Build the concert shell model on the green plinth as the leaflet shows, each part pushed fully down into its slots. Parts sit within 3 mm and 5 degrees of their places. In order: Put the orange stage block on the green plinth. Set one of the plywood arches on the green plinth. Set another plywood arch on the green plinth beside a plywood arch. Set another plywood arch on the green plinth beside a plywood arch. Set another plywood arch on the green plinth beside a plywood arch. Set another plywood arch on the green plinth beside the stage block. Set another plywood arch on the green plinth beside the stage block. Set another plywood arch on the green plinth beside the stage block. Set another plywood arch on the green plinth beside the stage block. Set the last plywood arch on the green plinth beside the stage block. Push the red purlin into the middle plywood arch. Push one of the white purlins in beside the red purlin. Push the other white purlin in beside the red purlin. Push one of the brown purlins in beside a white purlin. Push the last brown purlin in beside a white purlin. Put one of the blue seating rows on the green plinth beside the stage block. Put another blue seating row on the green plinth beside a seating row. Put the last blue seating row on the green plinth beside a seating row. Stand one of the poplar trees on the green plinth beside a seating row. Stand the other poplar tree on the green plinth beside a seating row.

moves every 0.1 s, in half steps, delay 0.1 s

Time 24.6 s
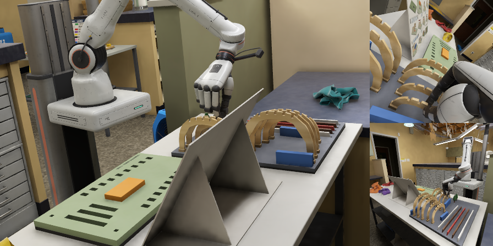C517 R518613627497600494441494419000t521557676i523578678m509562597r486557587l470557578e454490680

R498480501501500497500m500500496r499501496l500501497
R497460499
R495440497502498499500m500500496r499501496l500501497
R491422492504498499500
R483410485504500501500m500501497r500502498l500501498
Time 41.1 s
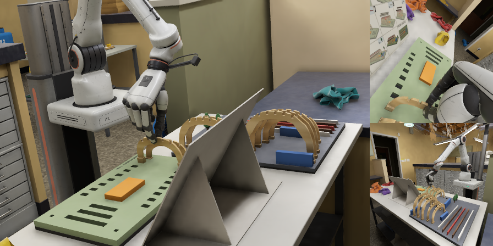C517 R466607578502600504443505418000t521556676i523577677m509563590r486560580l469560572e425479667

R500504508493500504500
R504504511491502505500
R504504513489502504500
R504504513489500504500t503517494i502486495m500501499r499501499
R502504512491500505500
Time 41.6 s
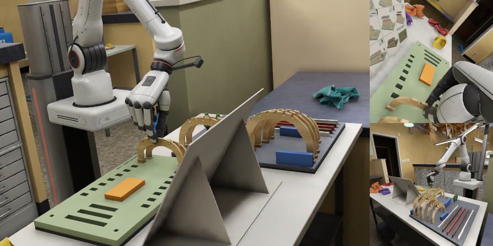C517 R467608580498600496442495418000t521556676i523577677m509563589r486560580l469560572e427479668

R503506510493500504500
R502508508495500504500
R501508504496500501500
R499508503
hold
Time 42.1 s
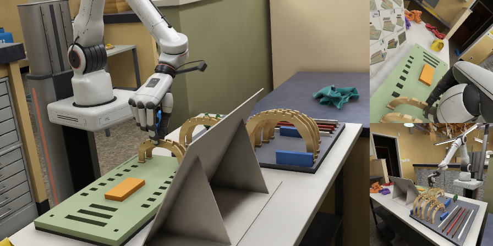C517 R468610581496600491442490419000t522556676i523577677m509564589r485561579l469560572e429480668

hold
R496502501t502515495i502487495r500501500
Rt501507498i501494498
Rt500499500i500501500r500500499
Rt500499500r500499500
Rt500498500i500502500
R498500501
hold
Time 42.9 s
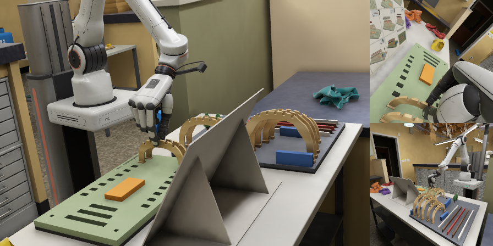C517 R468611581496600491442490419000t521553676i523579678m509564589r486560579l469560572e429480668

hold
hold
R498486501
R500470500
R514454506499500498500l499500500
R536446514499500496500i499501500m500500503r500499502l499499502
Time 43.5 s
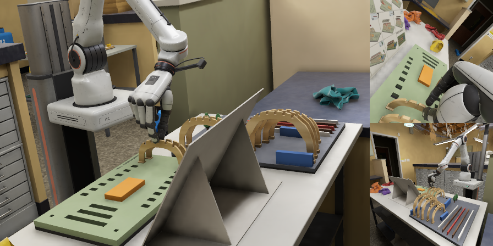C517 R469605582496600491442491419000t521553676i523579677m509564589r486560579l468560572e427479670

R562452523498500494500t500499500i499502500m500495506r501496505l501496504
R582466527498500492500t500498501m500499507r501498508l501498505
R596480531498500492500i500501501m500497507r500499506l502498508
R598488532497500490500i500501501m499501510r499500504
R596490533497500490500t500499500r499500503l500501504
